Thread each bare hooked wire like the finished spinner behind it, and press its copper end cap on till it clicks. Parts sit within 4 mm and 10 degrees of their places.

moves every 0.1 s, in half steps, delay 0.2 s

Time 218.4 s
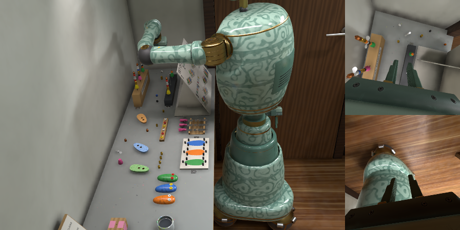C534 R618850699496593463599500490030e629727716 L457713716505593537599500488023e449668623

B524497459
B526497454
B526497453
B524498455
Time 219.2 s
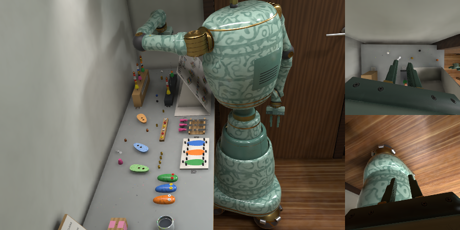C534 R621850702488593465595500468030e636727715 L468713754513593535594500466023e440668663

hold
hold
hold
L500500500
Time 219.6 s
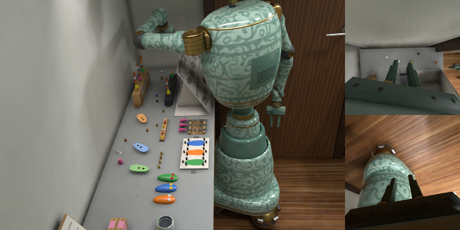C534 R622850702488593465594500466030e637727715 L469713757514593535593500464023e440668670

hold
hold
hold
hold
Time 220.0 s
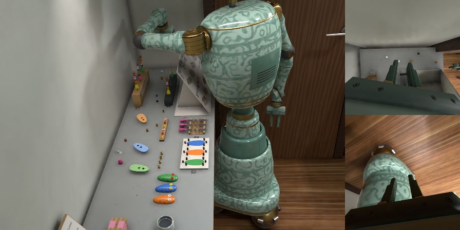C534 R622850702488593465594500466030e637727715 L469713757514593535593500464023e439668669

Le498490499
Le497466501
Le497446501
Le498438499
Le503436502
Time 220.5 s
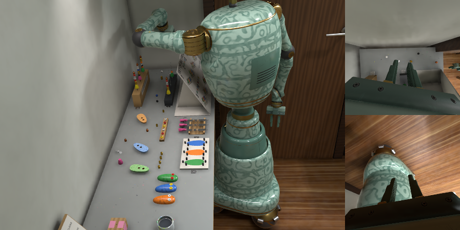C534 R622850702488593465594500466030e637727715 L469713757514593535593500464023e439665669

Le509436505
L500496500e513434505
Le517438507
Le520442509
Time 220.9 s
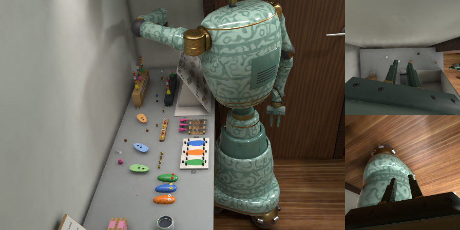C534 R622850702488593465594500466030e637727715 L469713757514593535593500464023e440652670

Le517458507
L498498499
hold
hold
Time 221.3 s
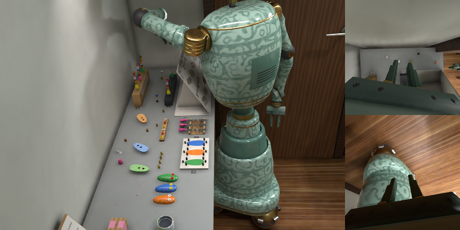C534 R622850702488593465594500466030e637727715 L469713757514593535593500464023e444640671

hold
L520520502503508499500
L540544507505520499500
L558566511506530497500
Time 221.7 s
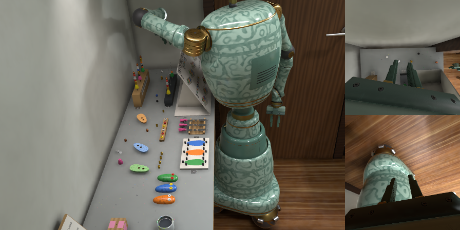C534 R622850702488593465594500466030e637727715 L469713757514593535593500464023e444640671

L568576514507534495500e512560530
L574580516508536493500e518568533
L575582514508538493500
L574582513508538493500
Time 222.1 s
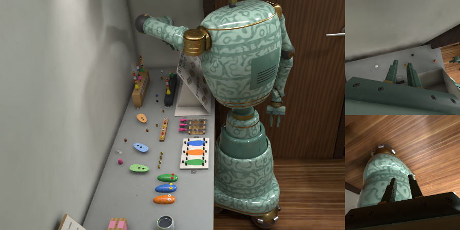C534 R622850702488593465594500466030e637727715 L482727760524591535583500444023e445650676

L569578513508534493500
L551564509506526494500
L532548505504516498500
L515526502
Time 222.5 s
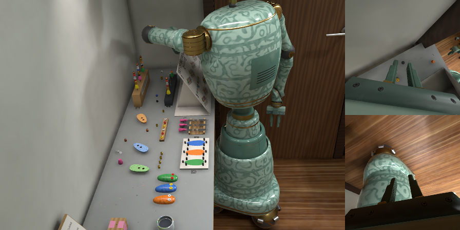C534 R622850702488593465594500466030e637727715 L497744763537587532566499425023e450667682

hold
L498500499500500500500
hold
hold
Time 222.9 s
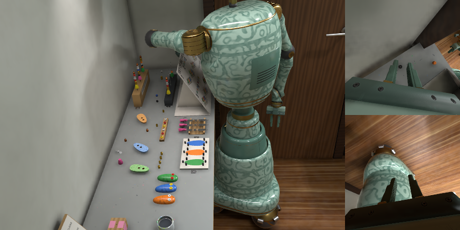C534 R622850702488593465594500466030e637727715 L500749763539587531562500422023e453673684

hold
L503520499
L503540499
L503550499e516530505
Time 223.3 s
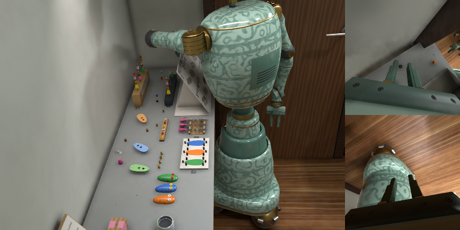C534 R622850702488593465594500466030e637727715 L499749763539587531562500422023e453674684

L501548498e516528505
L501540498
L501528498
L502514501
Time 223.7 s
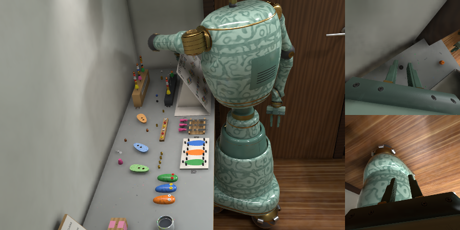C534 R622850702488593465594500466030e637727715 L500760763539587531562499422023e456679685

L500506500
L500502500
hold
hold
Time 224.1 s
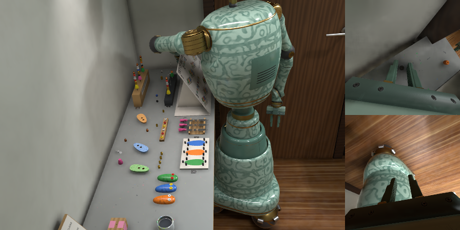C534 R622850702488593465594500466030e637727715 L500763763539587531562500422023e458683685

hold
L501498498500500500477
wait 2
L500500500
hold
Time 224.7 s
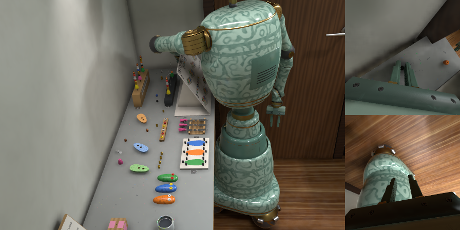C534 R622850702488593465594500466030e637727715 L500763763539587531562500422011e458683685

hold
L500476500
L498448499
L488424493500498500500
L475416483500496500500e458434480
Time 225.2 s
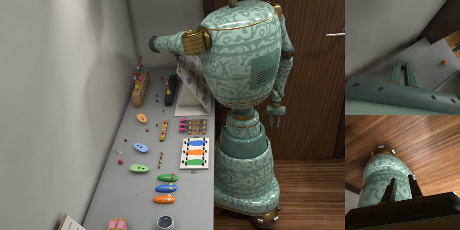C534 R622850702488593465594500466030e637727715 L500761763539587531562500422011e457682685

L456422472500492500500e448434465
L440432460500490500500e443444451
L432440453498490499500e445452443
L430440452499488497500e448454437
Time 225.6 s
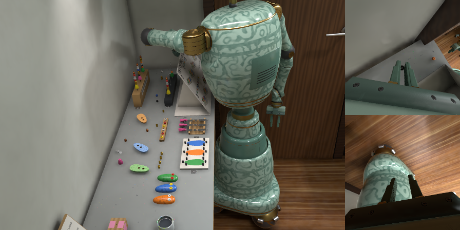C534 R622850702488593465594500466030e637727715 L493743759537587533566501425011e449669680

L431442451498488499500e453456433
L435444446500486500500e456458428
L442446436500486500500e460458421
L453450426498486499500
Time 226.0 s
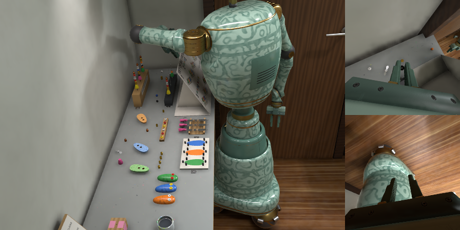C534 R622850702488593465594500466030e637727715 L479731749535587536572500431011e438659667

L474458418498488499500
L494474415498490499500
L502492434500492500500
L502506457
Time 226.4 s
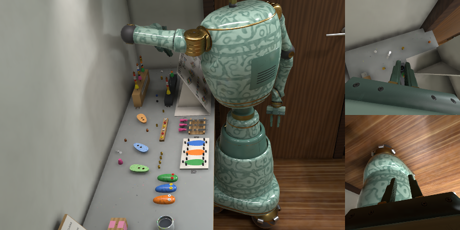C534 R622850702488593465594500466030e637727715 L471722736531586539578500437011e430651650

L503510479498498499500
L501506491
hold
hold
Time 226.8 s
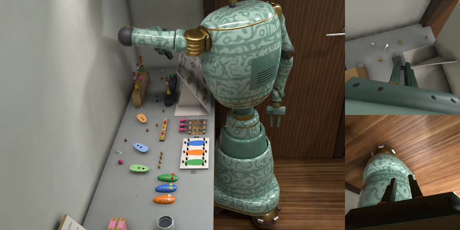C534 R622850702488593465594500466030e637727715 L471722726530586540580500440011e428650641

hold
L501506498
L503510499
L503514499
L501514498
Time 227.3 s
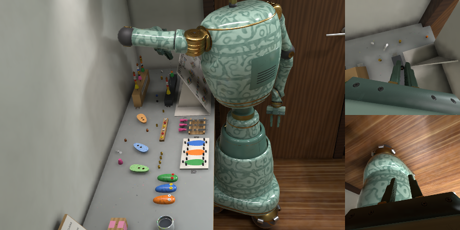C534 R622850702488593465594500466030e637727715 L471723726530587540580500440011e428650641

L501514498
L500512500
hold
hold
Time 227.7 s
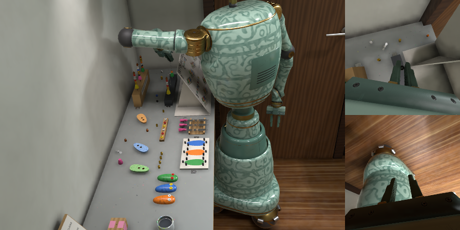C534 R622850702488593465594500466030e637727715 L471726725530587540580500440011e428652642

hold
L501518498e502502508
L501536498
L498550499
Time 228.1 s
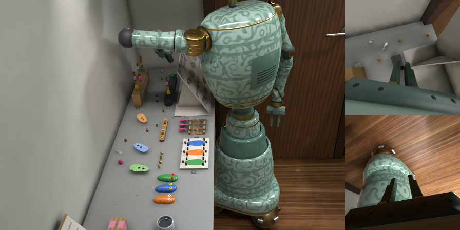C534 R622850702488593465594500466030e637727715 L471727726530587540580500440011e428652642

L498552499
L501544498
L501534498501500503512
L500518500
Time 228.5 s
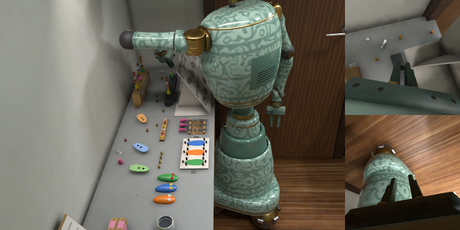C534 R622850702488593465594500466030e637727715 L471736726530587540580499440011e428656644

L500504500500500500500
hold
hold
hold
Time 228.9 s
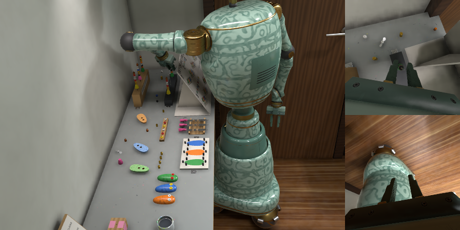C534 R622850702488593465594500466030e637727715 L471741726530587540580500440023e428659646

L500492500500500500525
L500486500
L500488500
hold
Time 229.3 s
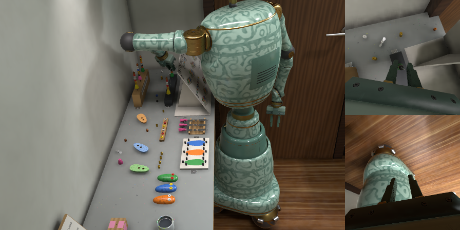C534 R622850702488593465594500466030e637727715 L471740726530587540580500440023e428659645

hold
hold
hold
hold
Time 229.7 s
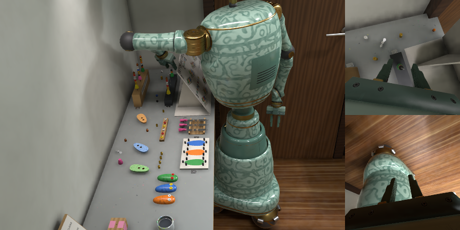C534 R622850702488593465594500466030e637727715 L471739726530587540580500440048e428658645

L498498499
L492498498 B499498499
L486498496500498500500 B497495498
L484500495 B495493498
L480498495 B494491497
L472500493500498500500 B494490496
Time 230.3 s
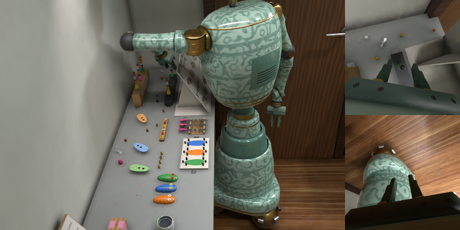C534 R622850702488593465594500466030e638727715 L471739726530587540580500440048e429658644

L467500492 B493489495
L467500492500498500500 B492488495
L464498490 B492487495
L464498490500498500500 B492486495
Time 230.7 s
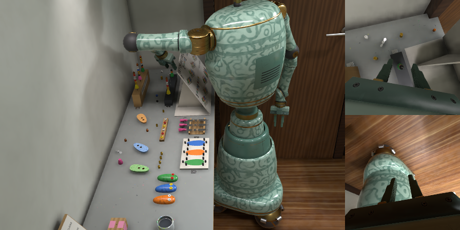C534 R628850702487593465594500465030e643727714 L471739726530587540580500440048e433659642

L467500492 B492487495
L469500494500498500500 B492488496
L472500493 B493490496
L476500493500498500500 B494491497
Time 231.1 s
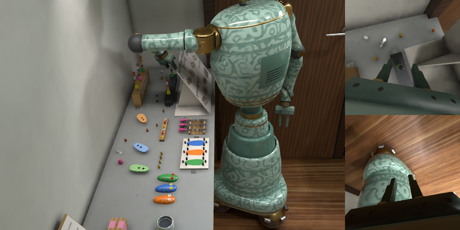C534 R636850701487593465593500463030e651727713 L471739726530587540580500440048e438660640

L481500496 B496493497
L488500497 B497495498
L494500499
hold
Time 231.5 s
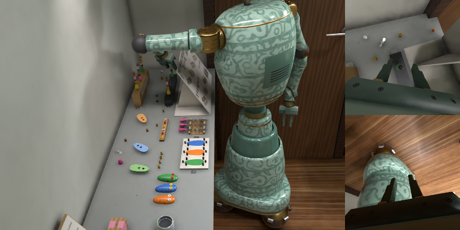C534 R641850700486593466593500463030e656727712 L472739725530587540580500440048e442660639

hold
hold
L500498500
hold
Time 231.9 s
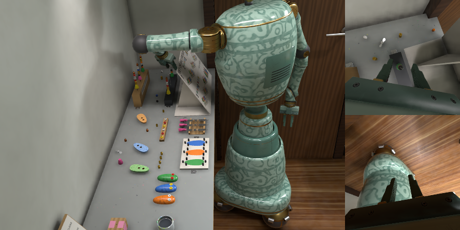C534 R642850700486593466593500462030e657727712 L472739725530587540580500440048e443661639

hold
L500476500
L499452502500500500497
L497436512495504504500
L496440523489508507494
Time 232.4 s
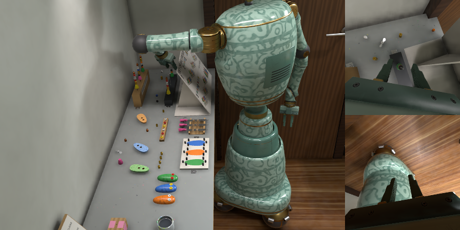C534 R642850700486593466593500462030e657727712 L471739725530587540580500440048e443660638

L493470540483512513500
L489508551478514517495
L487536555476516521500
L486548556478516522495e541508608
